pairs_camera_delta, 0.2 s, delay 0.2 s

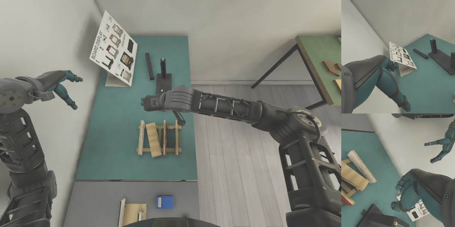R -74 -39 598, -3 -10 99, -100 8 -2, 38, tips 15 20 124, 21 73 125, 4 73 126, -12 74 122. L -359 -80 485, 5 32 95, 10 94 -32, 96, tips 15 12 123, 21 -106 124, 4 -106 125, -13 -107 122. Base. Camera 790, 0 -37 -93

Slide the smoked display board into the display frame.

R: position x=+0 y=+2 z=+0 thumb thumb_x=+0 thumb_y=+0 thumb_z=+0 index index_x=-1 index_y=+0 index_z=+0 middle middle_x=+0 middle_y=+0 middle_z=+0 ring ring_x=+0 ring_y=+0 ring_z=+0 | L: position x=+0 y=+2 z=+0 | base forward=-94 left=+1 turn_left=+0.0
